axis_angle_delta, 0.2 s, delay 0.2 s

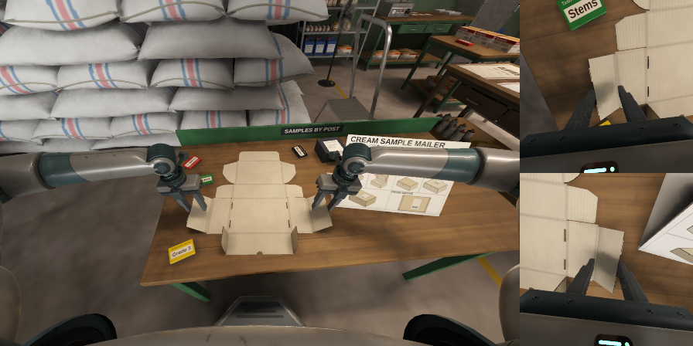R 489 -239 66, 0 10 -99, 0 -99 -10, 52. L 487 244 65, 0 -11 -99, 1 -99 11, 52. Base. Head 0 49. Camera 132 0 673, 66 0 -75, 0 -100 0

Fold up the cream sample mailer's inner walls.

right position: 0.0 4.2 2.4; rotation: 1.00 0.01 0.04 8.2; gripper: 5.0
left position: 0.0 -4.2 2.5; rotation: -1.00 -0.02 -0.02 8.2; gripper: 5.0
base: 0.0 0.0 0.0
head: -0.2 -0.1
